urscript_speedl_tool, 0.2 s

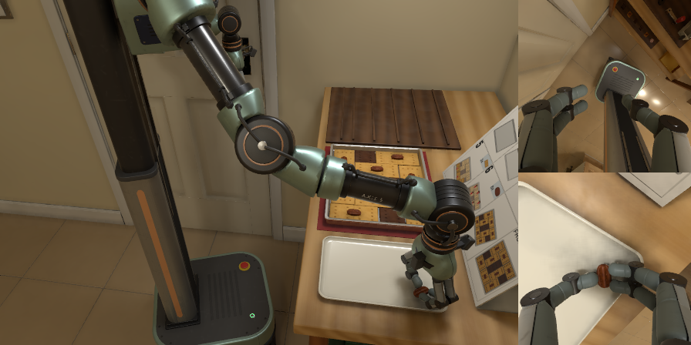R 282 713 487, 0 100 0, 39 0 -92, 12, tips 0 -16 130, 12 13 131, -12 13 131. L -113 631 1231, 0 100 0, 48 0 -88, 45, tips 0 32 145, 12 -30 146, -12 -30 146. Base. Camera 728, -4 62 78, 100 6 0

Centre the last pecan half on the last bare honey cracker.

speedl(in_tool([0.028, -0.040, -0.075, 0.01, 0.00, -0.35]), a=5) # right
rq_move(255) # right
set_thumb([0.000, 0.000, 0.000]) # right
set_index([0.000, 0.000, 0.000]) # right
set_middle([0.000, 0.000, 0.000]) # right
speedl(in_tool([0.000, 0.000, 0.000, 0.00, 0.00, 0.00]), a=5) # left
rq_move(162) # left
set_thumb([0.000, 0.000, 0.000]) # left
set_index([0.000, 0.000, 0.000]) # left
set_middle([0.000, 0.000, 0.000]) # left
set_base([0.000, 0.000, 0.00])
